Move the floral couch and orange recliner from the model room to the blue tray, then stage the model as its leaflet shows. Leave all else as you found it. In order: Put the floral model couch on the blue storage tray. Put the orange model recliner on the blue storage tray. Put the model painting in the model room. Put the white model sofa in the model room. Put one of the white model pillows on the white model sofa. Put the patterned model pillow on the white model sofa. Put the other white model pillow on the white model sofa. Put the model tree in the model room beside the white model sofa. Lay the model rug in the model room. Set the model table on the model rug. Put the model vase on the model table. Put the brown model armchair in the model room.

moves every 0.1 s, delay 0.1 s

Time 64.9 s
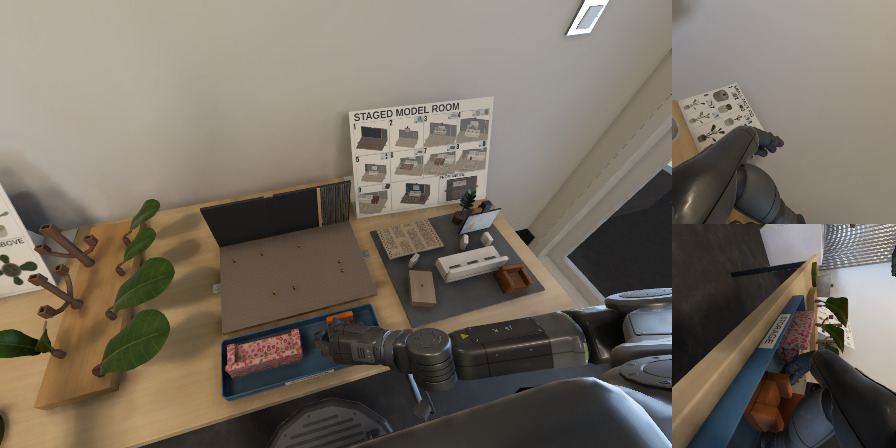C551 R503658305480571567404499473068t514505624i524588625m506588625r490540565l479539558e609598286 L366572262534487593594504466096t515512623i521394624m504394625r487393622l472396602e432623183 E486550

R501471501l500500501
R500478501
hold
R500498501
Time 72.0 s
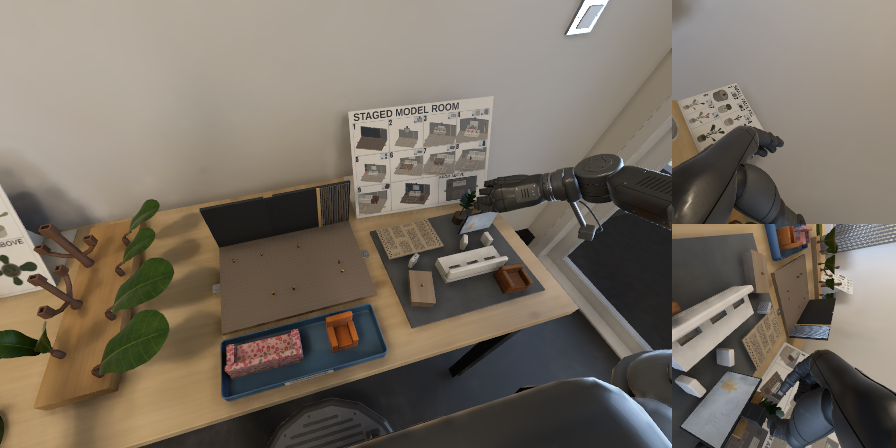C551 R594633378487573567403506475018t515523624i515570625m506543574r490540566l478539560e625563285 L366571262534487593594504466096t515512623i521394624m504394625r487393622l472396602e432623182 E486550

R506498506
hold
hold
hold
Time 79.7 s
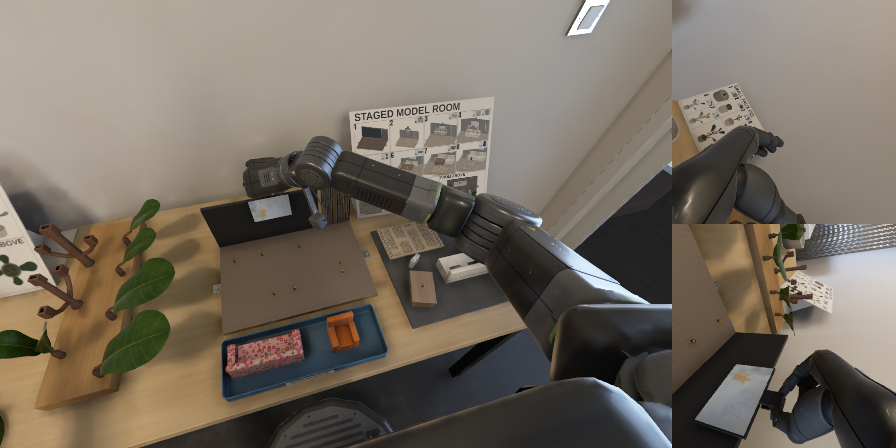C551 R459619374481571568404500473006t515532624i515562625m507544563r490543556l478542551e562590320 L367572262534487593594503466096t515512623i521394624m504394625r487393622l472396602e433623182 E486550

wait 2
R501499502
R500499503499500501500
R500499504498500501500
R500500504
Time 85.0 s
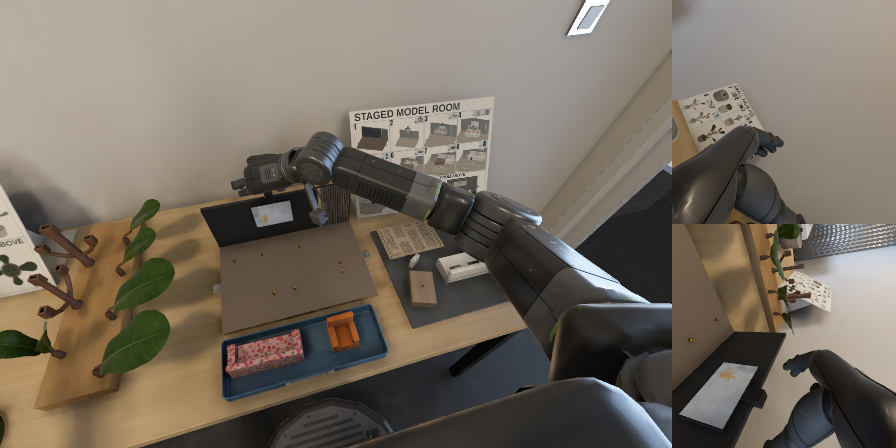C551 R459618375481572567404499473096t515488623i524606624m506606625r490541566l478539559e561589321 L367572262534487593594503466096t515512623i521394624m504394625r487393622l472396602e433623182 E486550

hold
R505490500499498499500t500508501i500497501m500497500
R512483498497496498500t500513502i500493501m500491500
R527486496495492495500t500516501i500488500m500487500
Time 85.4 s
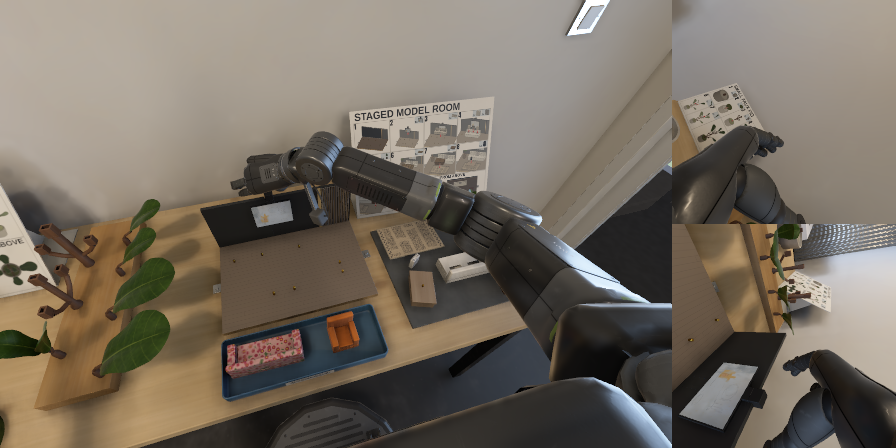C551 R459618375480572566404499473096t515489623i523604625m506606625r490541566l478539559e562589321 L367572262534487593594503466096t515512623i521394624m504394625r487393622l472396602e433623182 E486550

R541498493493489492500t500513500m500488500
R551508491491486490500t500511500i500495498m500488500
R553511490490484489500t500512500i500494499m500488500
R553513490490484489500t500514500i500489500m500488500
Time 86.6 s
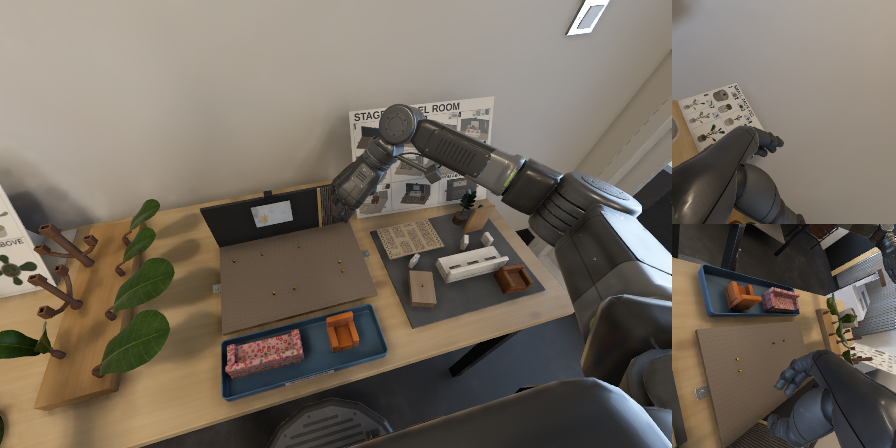C551 R510626363486594531436516425030t515525624i523570625m506569625r490541566l478539559e586578318 L366572262534487593594504466096t515512623i521394624m504394625r487393622l472396602e433623182 E486550

R552515489495484486500t500504500m500499500
R552515488496484485500t501509498i500495499m500496499r500500498l500501498
R552514488497484485500t500499500i500499500m500501500r500501500l500500501
R552515488498485485500r500500501l500500501e515494493
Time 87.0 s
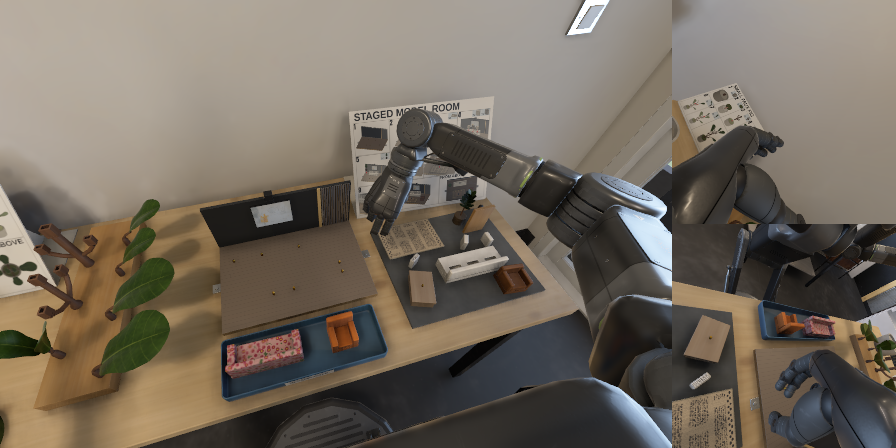C551 R533633358499597523458521412019t516531623i523566625m506565624r490540565l479539558e593576315 L366572262534487593594504466096t515512623i521394624m504394625r487393622l472396602e433623182 E486550

R551515488498485485500e515493493
R551515488499485485500e516492492
R550514488499484485500e516495490
R550514488500484485500
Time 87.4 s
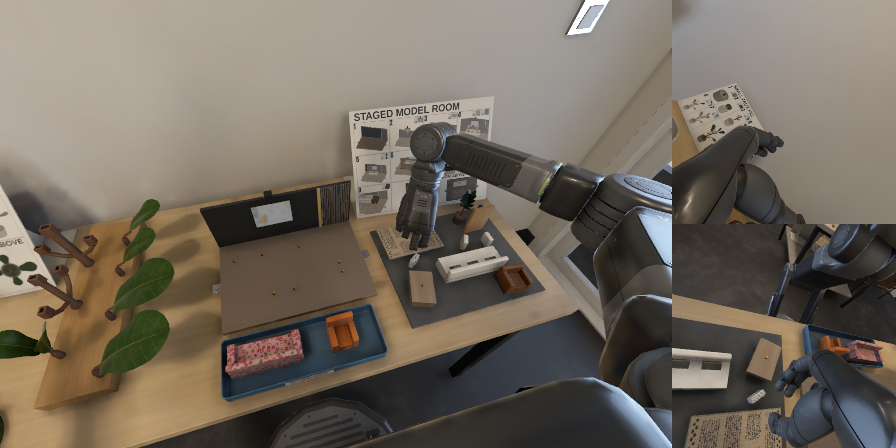C551 R550638354511597523478525406026t515526624i523567625m506568625r490540566l479539560e598574313 L366572262534487593594504466096t515512623i521394624m504394625r487393622l472396602e432623182 E486550

R549515488500485485500
R548515488501485486500
R547514488501485487500
R543512489501487488500
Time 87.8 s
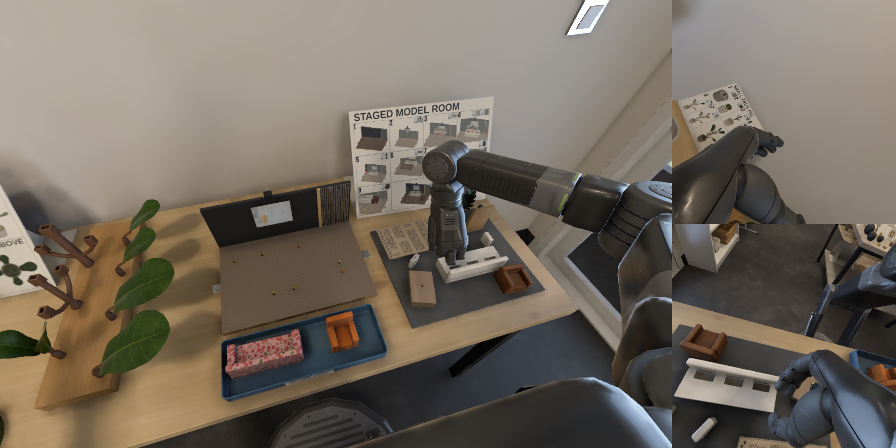C551 R569643349524593527502527404026t515526624i523567625m506568625r490540566l479539560e604573309 L366572262534487593594504466096t515512623i521394624m504394625r487393622l472396602e432623182 E486550

R536510491500489489500
R528508493500491491500
R521506495500493493500
R512504497
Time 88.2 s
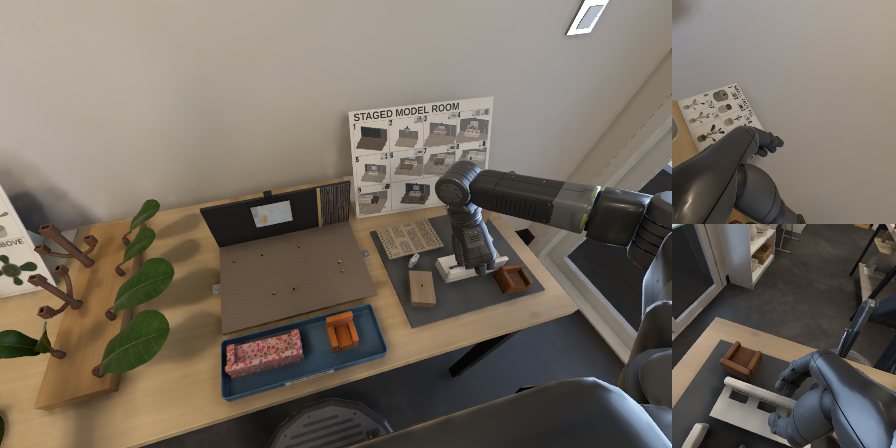C551 R584647346532589532521526406026t515526624i523567625m506568625r490540566l479539560e609572304 L366572262534487593594504466096t515512623i521394624m504394625r487393622l472396602e432623182 E486550

hold
hold
hold
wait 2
R499499501
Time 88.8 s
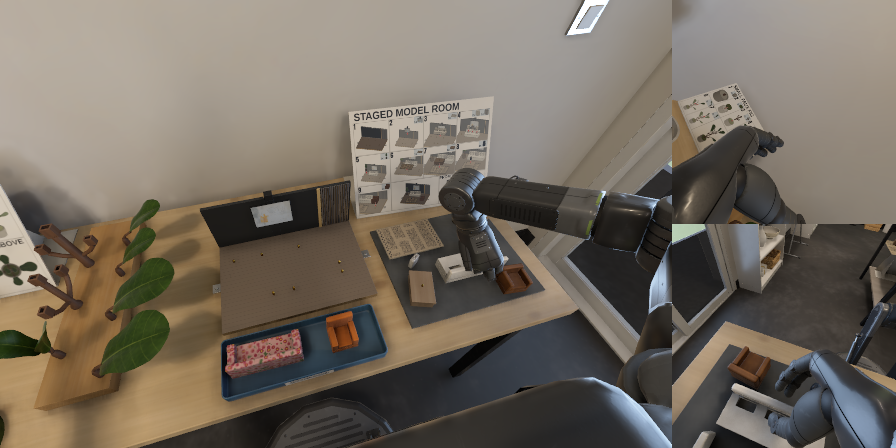C551 R587648345534588533525526407026t515526624i523567625m506568625r490540566l479539560e610572303 L366572262534487593594504466096t515512623i521394624m504394625r487393622l472396602e432623182 E486550

R498499501
hold
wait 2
R499508501500500499500
R500517500
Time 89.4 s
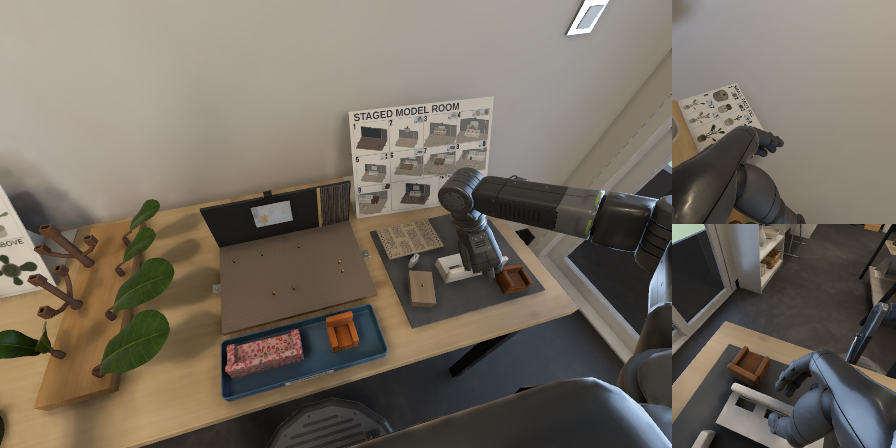C551 R587648345534588533525526407026t515526624i523567625m506568625r490540566l479539560e610572303 L366572262534487593594504466096t515512623i521394624m504394625r487393622l472396602e432623182 E486550

R500521500
R500518500
R499511501
hold
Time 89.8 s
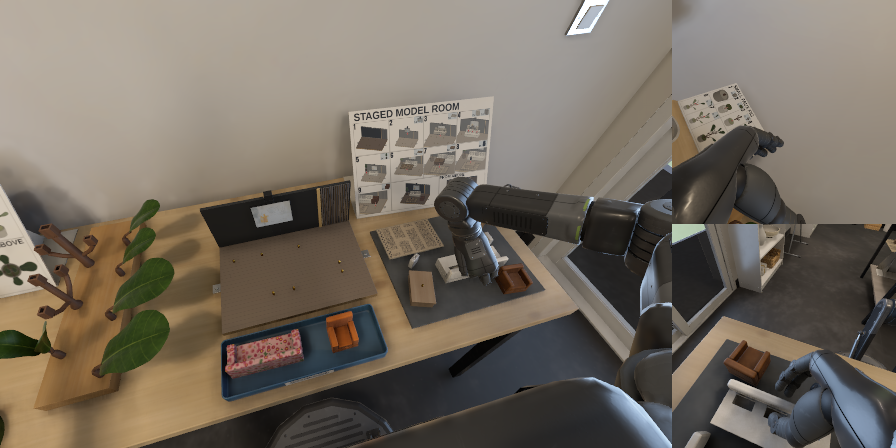C551 R587655345535588533525525407026t515526624i523567625m506568625r490540566l479539560e608576304 L366572262534487593594504466096t515512623i521394624m504394625r487393622l472396602e432623182 E486550

hold
R500500500
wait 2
Rt500502500i500498500m500498500
Rt500504500i500496500m500496500
hold
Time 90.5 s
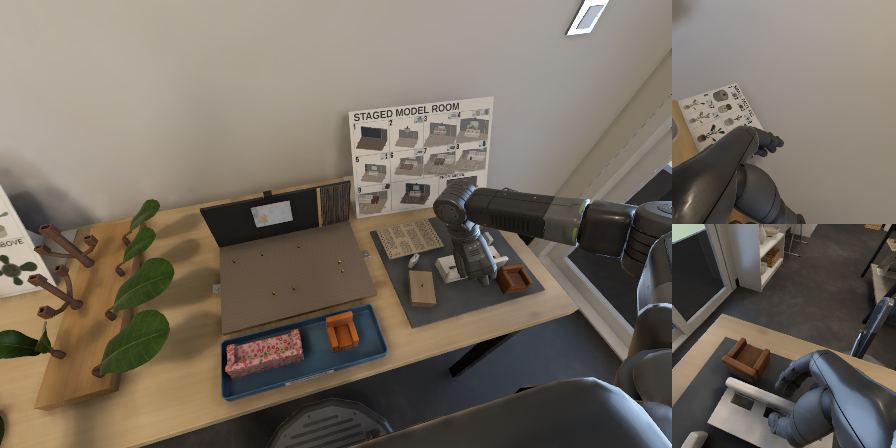C551 R587656345535588533525526407025t515527624i523566625m506567625r490540566l479539560e608576304 L366572262534487593594504466096t515512623i521394624m504394625r487393622l472396602e432623182 E486550

Rt500504500i500496500m500496500
Rt500503500i500496500m500496500
Rt500503500i500496500m500496500
Rt500503500i500496500m500496500
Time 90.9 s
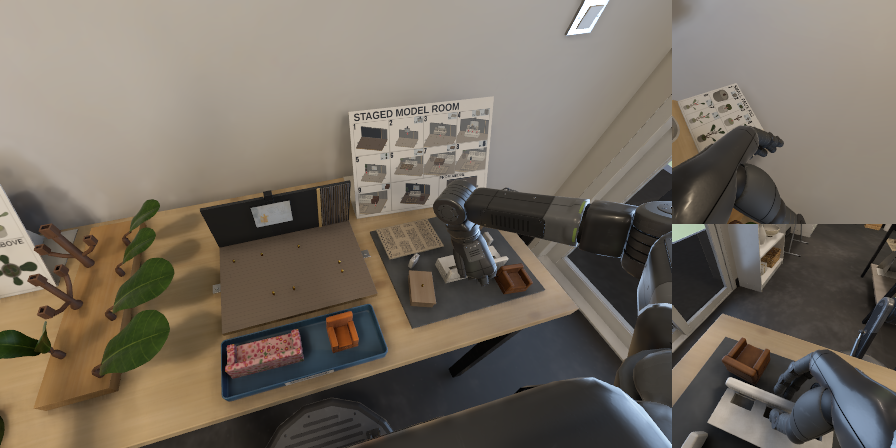C551 R587656345535588533525526407015t515531624i523561625m506562625r490540566l479539560e608576304 L366572262534487593594504466096t515512623i521394624m504394625r487393622l472396602e432623182 E486550

Rt500503500i500496500m500498500
Rt500504500i500495500m500501500
Rt500499500i500497500
Rt501507498i499497499m500495499r500500499l500500499
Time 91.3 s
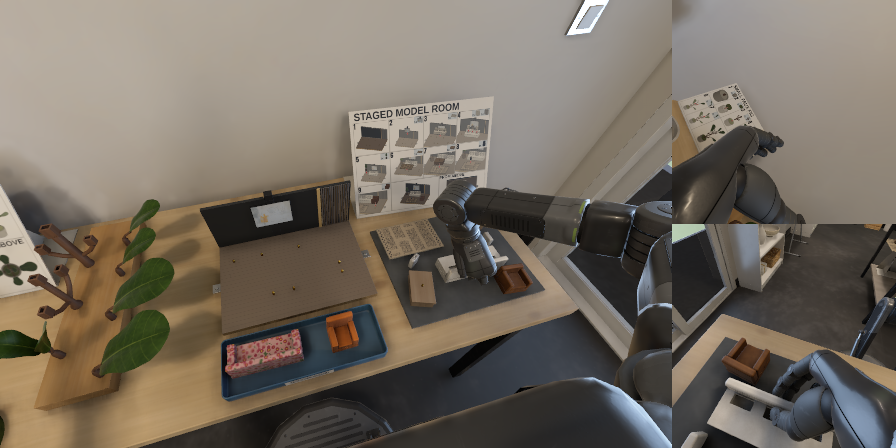C551 R587656345535588533525526407011t515533625i524558626m506561625r490540566l479539560e608576304 L366572262534487593594504466096t515512623i521394624m504394625r487393622l472396602e432623182 E486550

Rt502516495i499493497m500491497r500500497l501500497
Rt502523491i498490495m500489495
Rr500500497l501501497
Rt502522492i498489496m499489496r500500497l501501497
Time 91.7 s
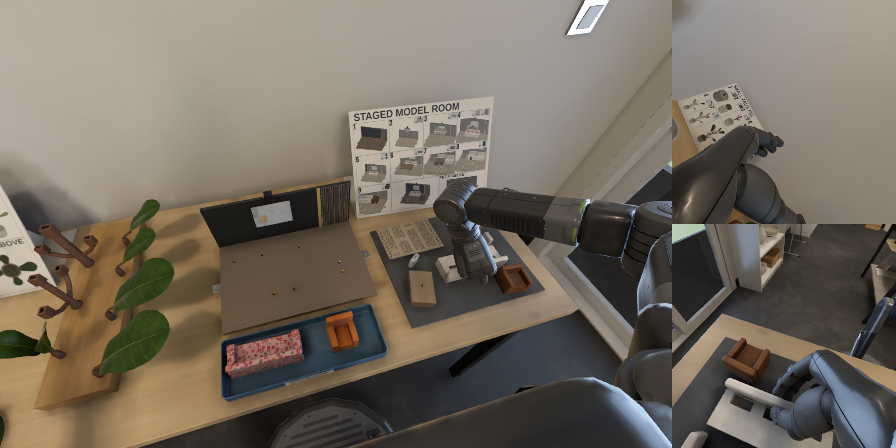C551 R587656345535588533525525407008t515535624i524557625m506559625r490540564l479539557e608576304 L366572262534487593594504466096t515512623i521394624m504394625r487393622l472396602e432623182 E486550

Rt502521492m499489495r500500497
Rr500500497l500500498
Rr500500497l500500498
R500493501
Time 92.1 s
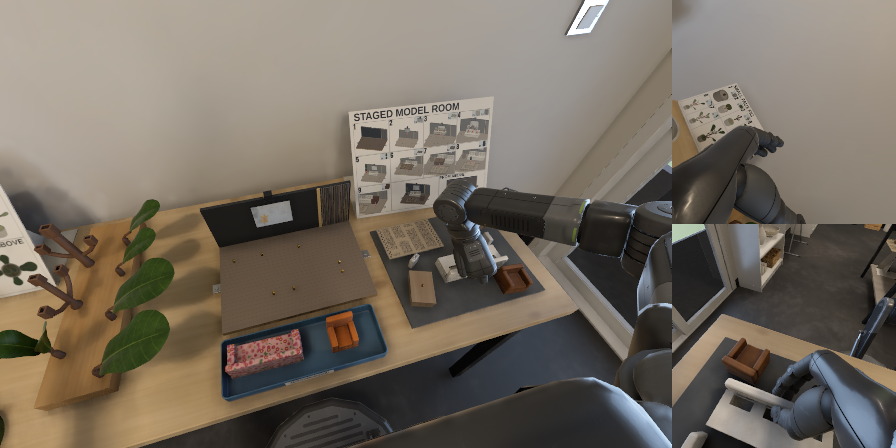C551 R587656345535588533525525407007t515535624i524557625m506559625r490540560l479540554e608576304 L366572262534487593594504466096t515512623i521394624m504394625r487393622l472396602e432623182 E486550

R499482501r500501498l500501498
R496468501501503500500
R489457502501507500500
R481458503500513500500r500501499l500501499e496487509
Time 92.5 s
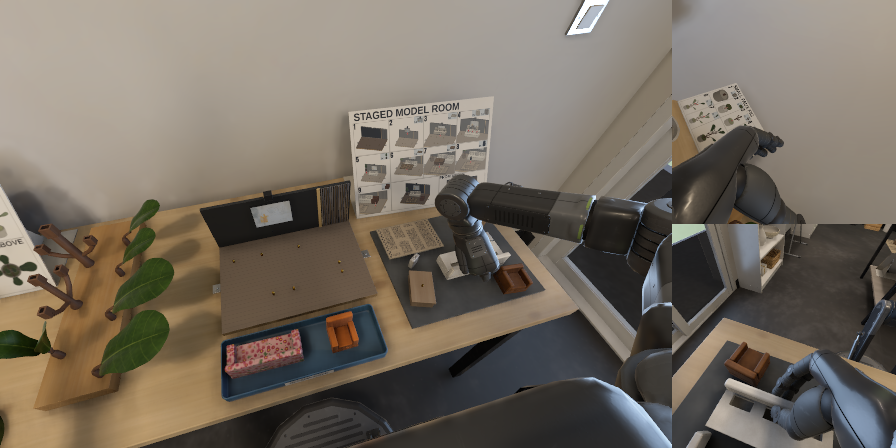C551 R586648345536587533523526406007t515535624i524557625m506559625r490541558l478541552e610572303 L366572262534487593594504466096t515512623i521394624m504394625r487393622l472396602e432623182 E486550

R475468504500518500500
R471482505499521500500
R471491505500522500500t503521492r499501499e481501517
R470497505500522500500e480500517
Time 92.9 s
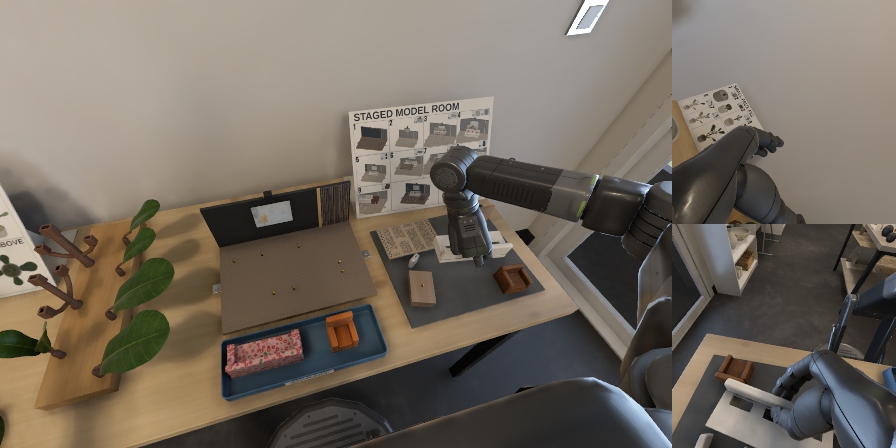C551 R579638345541587526505526404007t515535624i524557625m506559625r490541557l478542551e606571307 L366572262534487593594504466096t515512623i521394624m504394625r487393622l472396602e432623182 E486550

R471499504500522500500e481501515
R471501504500522500500e481505513
R471502504500522500500
R471502505500522500500
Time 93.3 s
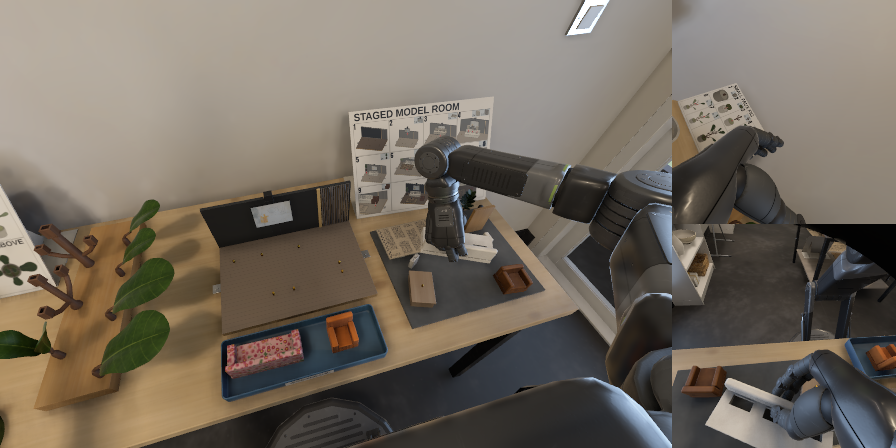C551 R567638346547587511474526407007t515535624i524557625m506559625r490542556l478542551e597572314 L366572262534487593594504466096t515512623i521394624m504394625r487393622l472396602e433623182 E486550

R472502505500522500500
R472502505500522500500
R472502504501522500500
R472502504501521501500
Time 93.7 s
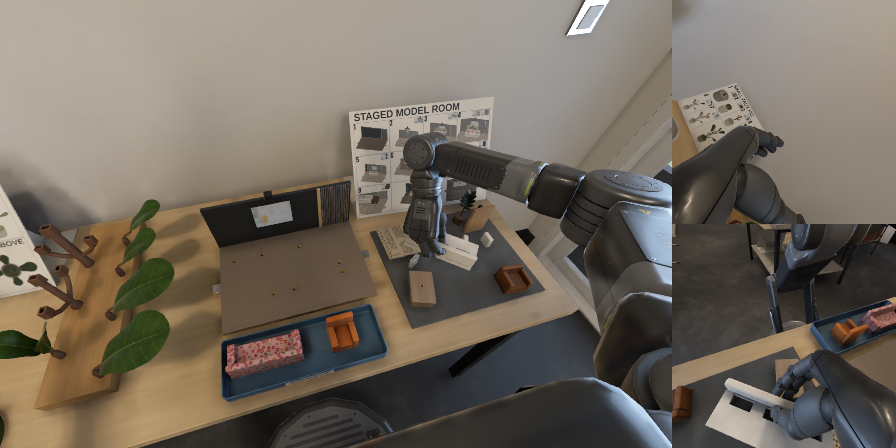C551 R556639347549587496448526418007t515535624i524557625m506559625r490542556l478542551e591575317 L366572262534487593594504466096t515512623i521394624m504394625r487393622l472396602e433623182 E486550

R473501504501521501500
R472502504500522501500
R473502504500522500500
R473502504500522500500
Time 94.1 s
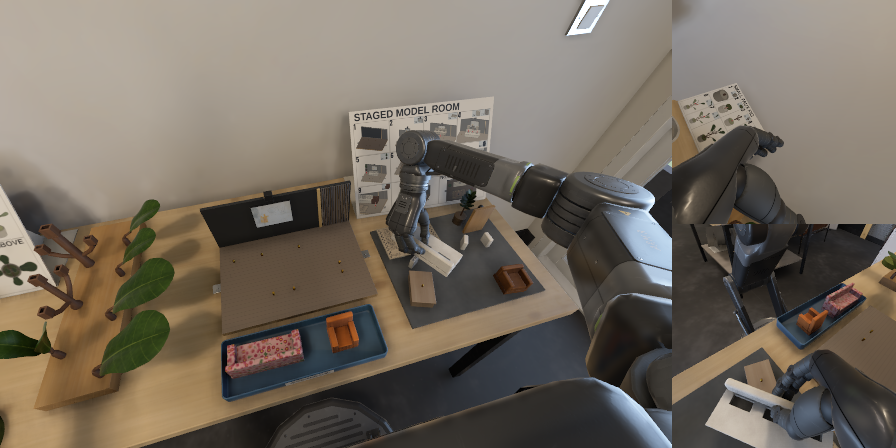C551 R547639348546588485430526434007t515535624i524557625m506559625r490542556l478542551e588577318 L366572262534487593594504466096t515512623i521394624m504394625r487393622l472396602e433623182 E486550

R473501504500521500500e493502503
R473502504500521500500
R473502505501522500500
R473502504501522500500
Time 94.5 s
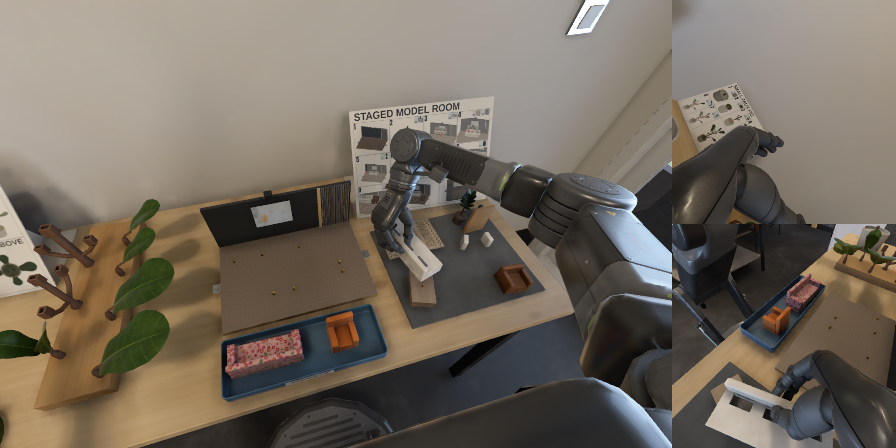C551 R537640349540587473414526456007t515535624i524557625m506559625r490542556l478542551e585578319 L366572262534487593594503466096t515512623i521394624m504394625r487393622l472396602e433623182 E486550

R473502504500522500500
R473501503500522501500
R474501504500522501500
R475502503501521500500
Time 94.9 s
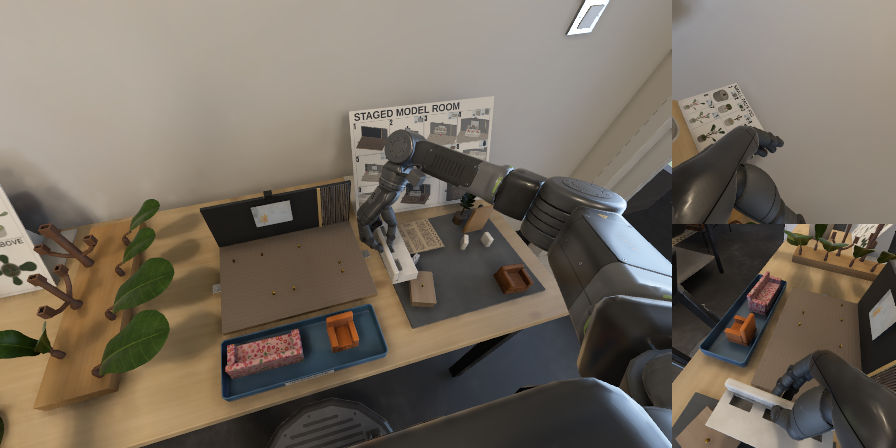C551 R526641350531587462405526482007t515535624i524557625m506559625r490542556l478542551e583580319 L366571262534487593594504466096t515512623i521394624m504394625r487393622l472396602e433623182 E486550

R474502504500521500500
R474502503500522500500
R473502503500522501500
R474502503501522500500
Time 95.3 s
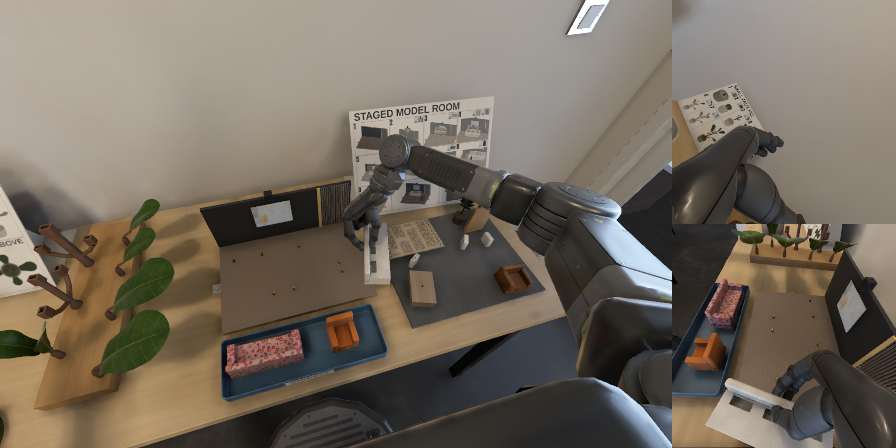C551 R514642351517587455404526513007t516535624i524557625m506559625r490542556l478542551e583583318 L366572262534487593594504466096t515512623i521394624m504394625r487393622l472396602e433623182 E486550

R474501503501522500500
R474501503500522500500
R474502502500522501500
R474502502500522501500
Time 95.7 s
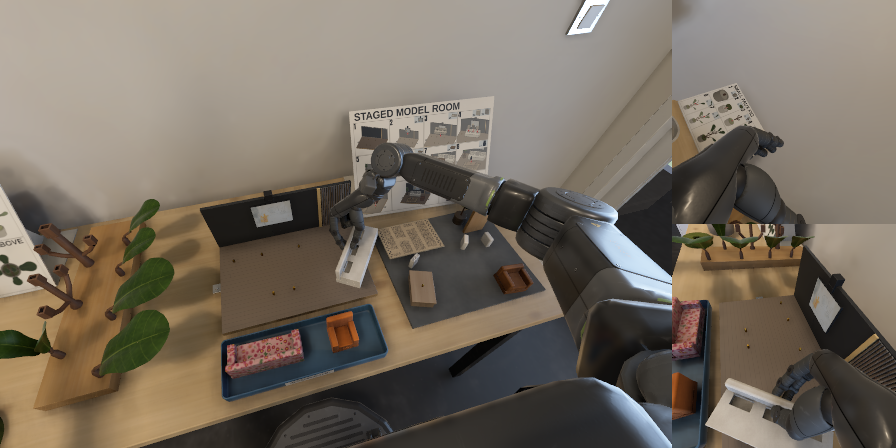C551 R504643352504588452412526539007t515535624i524557625m506559625r490542556l478542551e582585317 L366572262534487593594504466096t515512623i521394624m504394625r487393622l472396602e433623182 E486550

R474502502500522500500
R473502503500522500500
R473502503500522500500
R474502503500522500500
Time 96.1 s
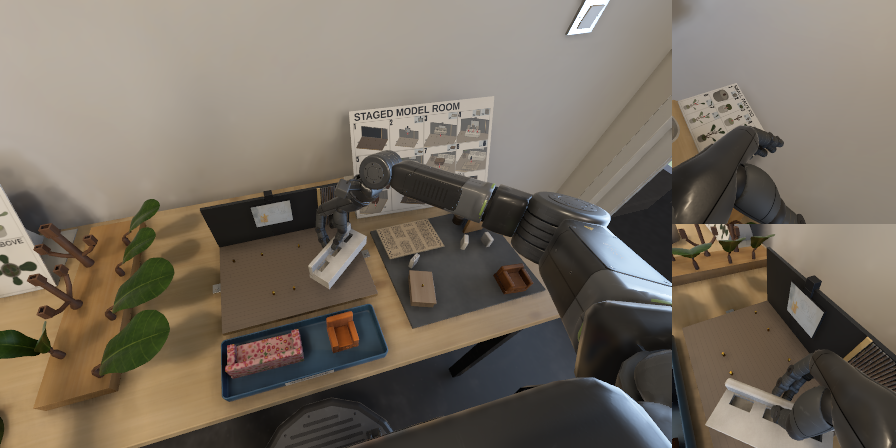C551 R495644352492588452424526560007t516535624i524557625m506559625r490542556l478542551e581586317 L366572262534487593594504466096t515512623i521394624m504394625r487393622l472396602e433623182 E486550

R474501502500522500500
R475501502501522500500
R474502501501522500500
R473502501500522500500
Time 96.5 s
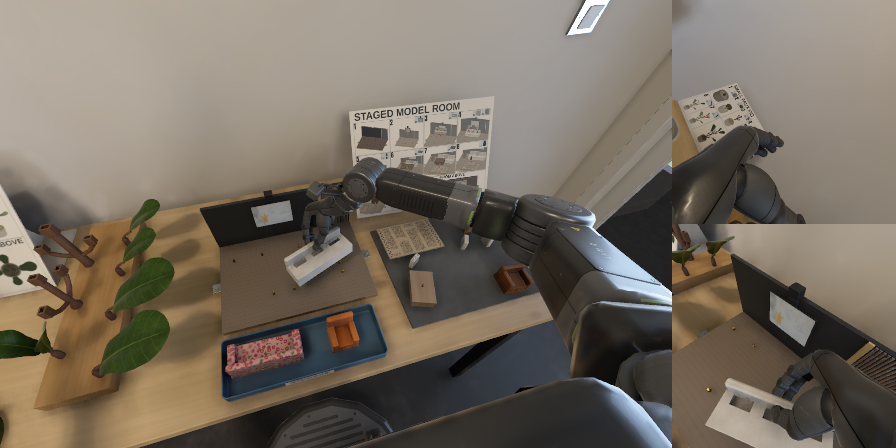C551 R483645354478588458447525581007t516535624i524557625m506559625r490542556l478542551e576588318 L367572262534487593594503466096t515512623i521394624m504394625r487393622l472396602e433623182 E486550

R473503502500522501500
R478506502500519501500
R485511501500514500500e485508499
R492512501500508500500e490505499
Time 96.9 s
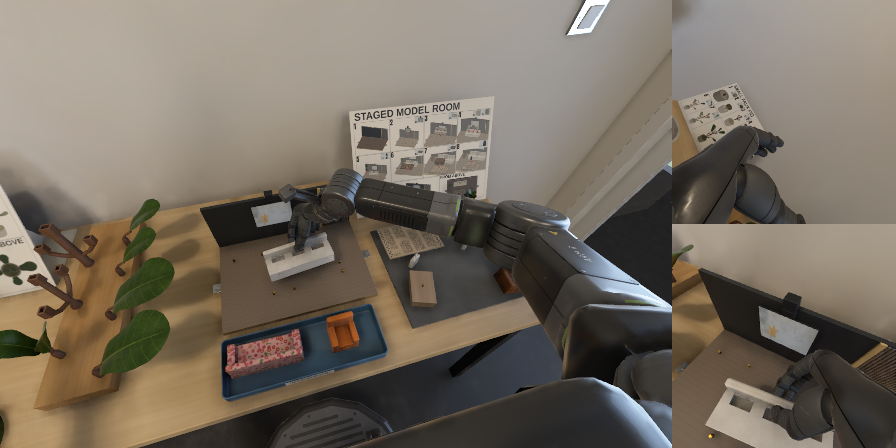C551 R474646354468588465467525591007t516535624i524557625m506559625r490542556l478542551e571591318 L367572262534487593594503466096t515512623i521394624m504394625r487393622l472396602e433623182 E486550

R497508501
hold
hold
hold
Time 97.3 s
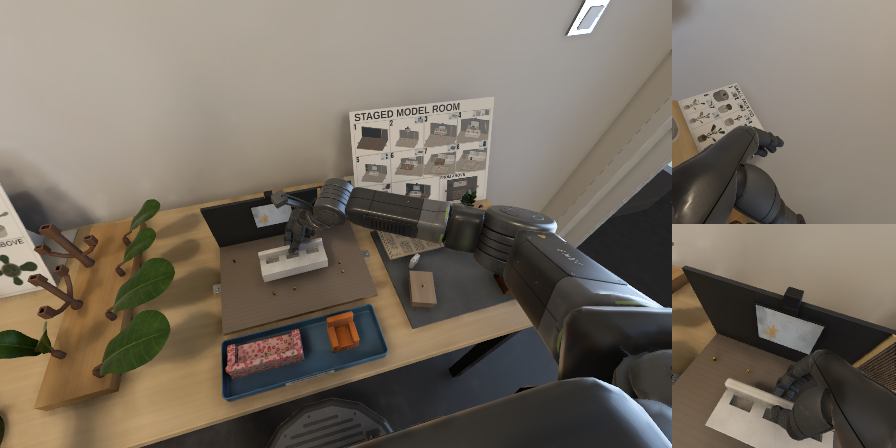C551 R472650354465588467474525593007t516535624i524557625m506559625r490542556l478542551e568593318 L367572262534487593594503466096t515512623i521394624m504394625r487393622l472396602e433623182 E486550

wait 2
R502499500
hold
R502500500
hold
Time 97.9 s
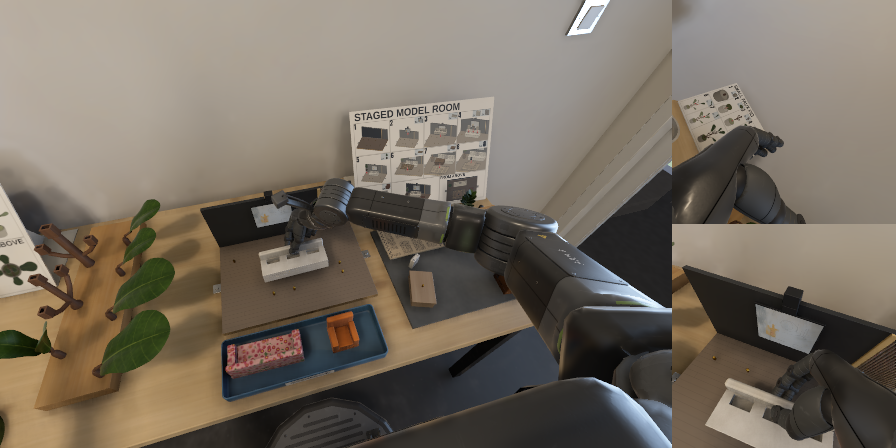C551 R472650354465588467474525593007t516535624i524557625m506559625r490542556l478542551e569593317 L367572262534487593594503466096t515512623i521394624m504394625r487393622l472396602e433623182 E486550

hold
R501499500
R501499500501501500500
R501498501504502501500
R502499501505502502500
